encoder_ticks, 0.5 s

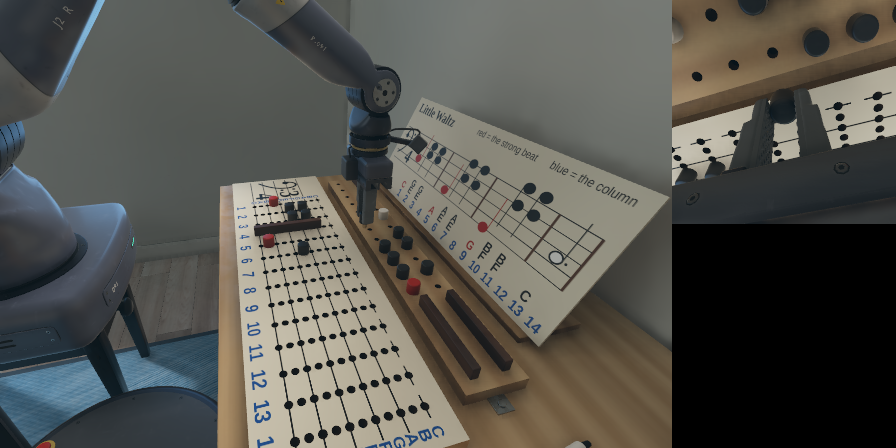R joints -7 53 74 0 54 8, 581 63 64, 0 0 -100, -2 -100 0, 20. Torso joints 506. Base. Camera 359 -481 383, 25 83 -50, 96 -28 1
1969,2648,2887,2047,2657,2140,20,506,0,0,2048

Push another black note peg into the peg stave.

1962,2581,3070,2046,2543,2148,0,506,0,0,2048
